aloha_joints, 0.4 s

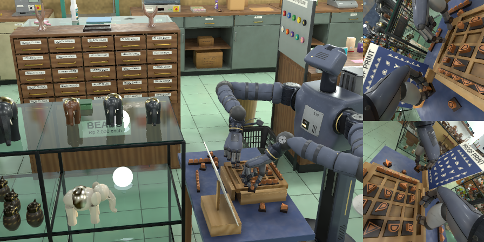R joints 91 35 -91 110 75 -56 27, 506 -15 890, 0 0 -100, 61 79 0, 26, tips 15 26 124, 24 67 126, 6 67 125, -10 40 66, -21 39 59. L joints 86 53 -84 119 58 -65 23, 539 165 897, 22 22 -95, -74 68 -2, 8, tips 15 -35 124, 23 -58 125, 6 -58 125, -10 -43 56, -22 -42 51. Torso joints 578. Camera 1412 1379 1828, -38 -83 -41, -91 42 0
[1.498, 0.929, -1.460, 2.080, 1.016, -1.141, 0.402, 0.09, 0.015, -0.035, 0.124, 0.023, -0.058, 0.125, 0.006, -0.058, 0.125, -0.010, -0.043, 0.056, -0.022, -0.042, 0.051, 1.597, 0.618, -1.581, 1.917, 1.312, -0.976, 0.471, 0.27, 0.015, 0.026, 0.124, 0.024, 0.067, 0.126, 0.006, 0.067, 0.125, -0.010, 0.040, 0.066, -0.021, 0.039, 0.059, 0.578]

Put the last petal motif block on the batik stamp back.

[1.507, 0.813, -1.457, 2.134, 0.880, -1.435, 0.801, 0.00, 0.015, -0.045, 0.121, 0.023, -0.054, 0.124, 0.006, -0.053, 0.123, -0.010, -0.043, 0.056, -0.022, -0.042, 0.051, 1.565, 0.699, -1.558, 1.888, 1.483, -0.937, 0.133, 0.27, 0.015, 0.027, 0.124, 0.024, 0.067, 0.126, 0.006, 0.067, 0.125, -0.010, 0.040, 0.065, -0.021, 0.040, 0.059, 0.578]
